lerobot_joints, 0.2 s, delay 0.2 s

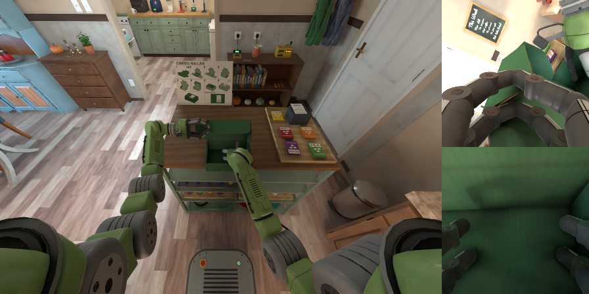R joints -20 -26 69 62 6 -76 134, 600 -73 929, 68 -1 -73, -2 -100 0, 88, tips 18 -52 147, 18 52 146, -18 52 146, -18 -51 147. L joints 12 32 19 46 135 -125 -15, 623 62 1097, 2 -100 1, -42 -1 -91, 0, tips 20 3 145, 18 -6 146, -18 -4 144, -18 4 146. Torso joints 734. Base. Head 0 50. Camera 107 3 1577, 64 0 -77, 0 -100 0
{"right_j1.pos": -19.7, "right_j2.pos": -26.0, "right_j3.pos": 68.5, "right_j4.pos": 62.4, "right_j5.pos": 6.4, "right_j6.pos": -76.5, "right_j7.pos": 133.7, "right_grip.pos": 70, "right_thumb_x.pos": 18.4, "right_thumb_y.pos": -52.1, "right_thumb_z.pos": 146.7, "right_index_x.pos": 18.4, "right_index_y.pos": 51.7, "right_index_z.pos": 146.5, "right_middle_x.pos": -18.4, "right_middle_y.pos": 51.9, "right_middle_z.pos": 146.4, "right_ring_x.pos": -18.4, "right_ring_y.pos": -51.3, "right_ring_z.pos": 146.8, "left_j1.pos": 11.9, "left_j2.pos": 31.9, "left_j3.pos": 18.6, "left_j4.pos": 45.9, "left_j5.pos": 135.4, "left_j6.pos": -125.2, "left_j7.pos": -14.7, "left_grip.pos": 0, "left_thumb_x.pos": 19.7, "left_thumb_y.pos": 2.6, "left_thumb_z.pos": 144.5, "left_index_x.pos": 18.4, "left_index_y.pos": -5.9, "left_index_z.pos": 146.1, "left_middle_x.pos": -18.4, "left_middle_y.pos": -4.3, "left_middle_z.pos": 144.1, "left_ring_x.pos": -18.4, "left_ring_y.pos": 4.2, "left_ring_z.pos": 146.1, "t1.pos": 734.2, "forward.pos": 0.0, "left.pos": 0.0, "turn_left.pos": 0.0, "pan.pos": 0.1, "tilt.pos": 50.1}

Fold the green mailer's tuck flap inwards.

{"right_j1.pos": -19.4, "right_j2.pos": -25.7, "right_j3.pos": 67.5, "right_j4.pos": 61.7, "right_j5.pos": 6.5, "right_j6.pos": -75.5, "right_j7.pos": 132.9, "right_grip.pos": 70, "right_thumb_x.pos": 18.4, "right_thumb_y.pos": -51.9, "right_thumb_z.pos": 146.8, "right_index_x.pos": 18.4, "right_index_y.pos": 51.8, "right_index_z.pos": 146.5, "right_middle_x.pos": -18.4, "right_middle_y.pos": 40.0, "right_middle_z.pos": 147.4, "right_ring_x.pos": -18.4, "right_ring_y.pos": -45.3, "right_ring_z.pos": 146.8, "left_j1.pos": 11.6, "left_j2.pos": 30.4, "left_j3.pos": 21.6, "left_j4.pos": 46.0, "left_j5.pos": 135.0, "left_j6.pos": -124.7, "left_j7.pos": 0.0, "left_grip.pos": 0, "left_thumb_x.pos": 18.5, "left_thumb_y.pos": -27.4, "left_thumb_z.pos": 122.3, "left_index_x.pos": 18.4, "left_index_y.pos": 40.5, "left_index_z.pos": 106.8, "left_middle_x.pos": -18.4, "left_middle_y.pos": 36.6, "left_middle_z.pos": 111.0, "left_ring_x.pos": -18.4, "left_ring_y.pos": -40.9, "left_ring_z.pos": 107.0, "t1.pos": 733.5, "forward.pos": 0.0, "left.pos": 0.0, "turn_left.pos": 0.0, "pan.pos": 0.2, "tilt.pos": 50.1}
